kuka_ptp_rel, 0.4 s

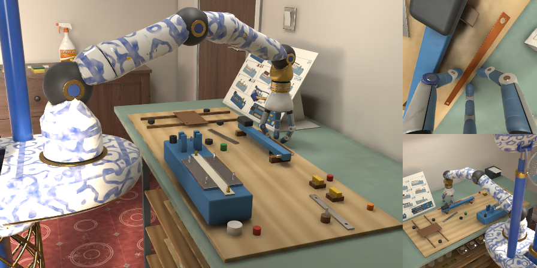R joints -9 62 1 51 -1 67 10, 675 107 25, 0 0 -100, 100 1 0, 32, tips 0 -24 147, 21 12 146, -20 12 147. Torso joints 526. Base. Camera 18 -1032 470, 32 89 -32, 94 -33 2

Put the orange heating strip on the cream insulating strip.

PTP_REL {A1 0.03, A2 -0.25, A3 0.00, A4 0.09, A5 0.00, A6 0.16, A7 -0.03}
GRIP(24.7)
SET_thumb({thumb_x 0.0, thumb_y 4.8, thumb_z 0.3})
SET_index({index_x -4.3, index_y -1.9, index_z -0.2})
SET_middle({middle_x 4.2, middle_y -2.3, middle_z -0.3})
